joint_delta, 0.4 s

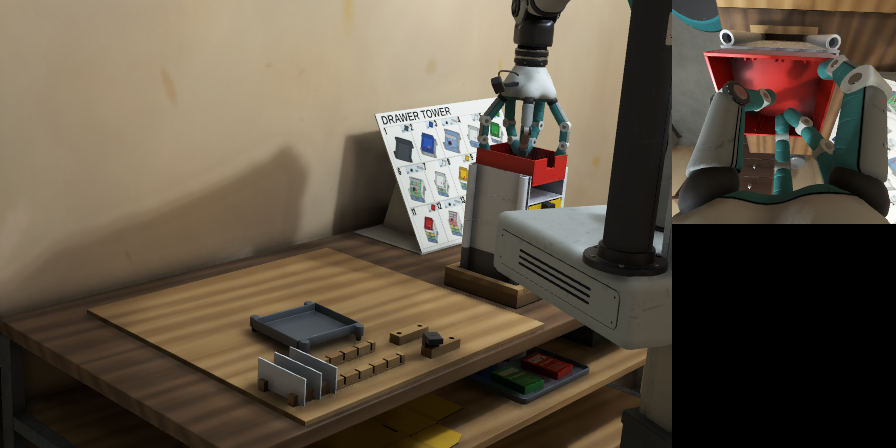R joints 13 40 76 1 67 15, 673 -139 1063, -4 3 -100, 88 -48 -5, 13, tips 0 -29 147, 65 -19 148, 6 4 145, -6 4 145, -65 -19 148. Torso joints 745. Base. Camera -932 890 1447, 89 -37 -28, -37 -93 5

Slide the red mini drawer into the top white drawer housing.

R500508503500489500487t500500500i522498495m497500499r504499498l478498495 B500500500
